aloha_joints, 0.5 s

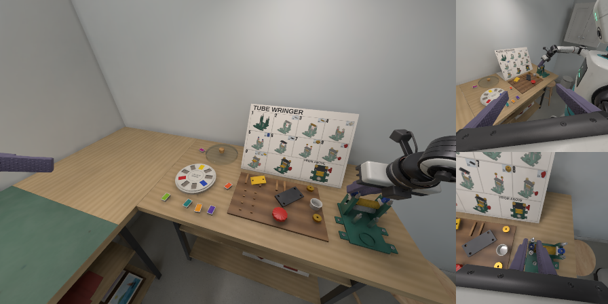R joints 99 72 -100 117 -114 72 60, 518 -361 110, 49 -10 -86, -19 -98 0, 23. L joints -29 56 83 127 -39 91 -12, 261 299 341, 44 -82 -38, -80 -54 25, 128. Torso joints 304. Base. Camera 157 9 489, 81 9 -58, 11 -99 0
[-0.505, 0.985, 1.451, 2.220, -0.676, 1.580, -0.212, 1.00, 1.733, 1.265, -1.738, 2.039, -1.982, 1.249, 1.045, 0.18, 0.304, 0.000, 0.000, 0.000]

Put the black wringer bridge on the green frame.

[-0.505, 0.984, 1.450, 2.220, -0.677, 1.580, -0.213, 1.00, 1.833, 1.241, -1.721, 2.056, -1.880, 1.278, 0.936, 0.49, 0.304, 0.000, 0.000, 0.000]
